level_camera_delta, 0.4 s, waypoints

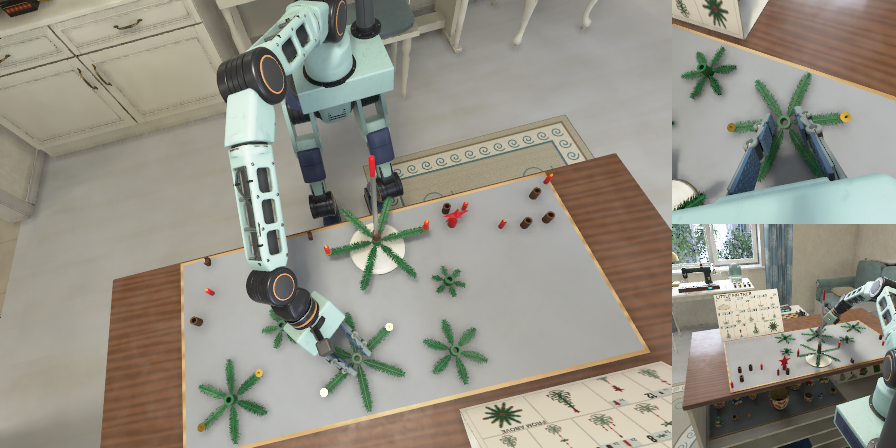R -62 803 65, 44 83 -36, -63 0 -78, 37. Camera 849, -12 90 43, 99 13 0

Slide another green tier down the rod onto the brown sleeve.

R500500500500500500463
